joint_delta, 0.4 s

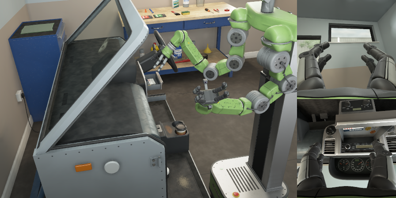R joints 34 -1 47 96 157 126 27, 556 -410 657, 71 -4 -71, 5 100 0, 126, tips 17 -74 147, 18 73 147, -18 73 147, -18 -73 147. L joints 8 -33 80 60 28 76 -27, 474 428 870, 15 71 69, 99 -12 -9, 85, tips 18 50 147, 18 -51 147, -18 -51 147, -18 51 147. Torso joints 648. Camera 869 1418 1429, -12 -86 -49, -98 17 -5

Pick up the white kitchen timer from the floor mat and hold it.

R475466519529490505414483t501513500i500489500m500489500r500511500 L500500500500500500500499t500501500i500500500m500500500r500500500
